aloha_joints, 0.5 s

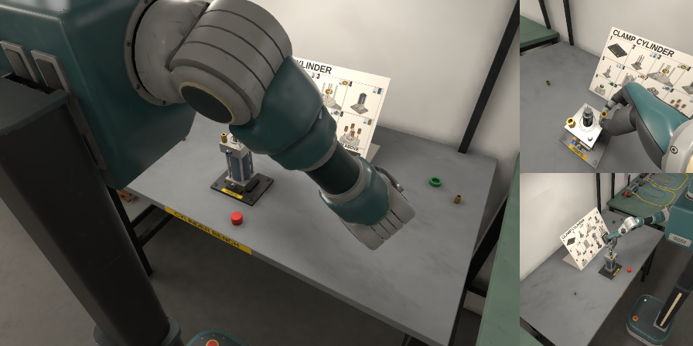R joints 24 28 -59 114 18 -60 64, 432 83 194, -9 43 -90, 98 19 -1, 1, tips 13 35 124, 16 58 125, 7 44 66, -10 41 58, -21 40 53. Torso joints 900. Base. Camera -219 -387 771, 61 42 -67, 52 -85 -6
[0.420, 0.489, -1.028, 1.985, 0.309, -1.050, 1.124, 0.01, 0.013, 0.035, 0.124, 0.016, 0.058, 0.125, 0.007, 0.044, 0.066, -0.010, 0.041, 0.058, -0.021, 0.040, 0.053, 0.900, 0.000, 0.000, 0.000]

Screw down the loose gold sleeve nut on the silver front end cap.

[0.210, 0.227, -0.980, 1.998, -0.315, -1.459, 1.601, 0.00, 0.017, 0.047, 0.120, 0.017, 0.046, 0.121, 0.007, 0.045, 0.063, -0.010, 0.042, 0.056, -0.021, 0.042, 0.051, 0.900, 0.000, 0.000, 0.000]
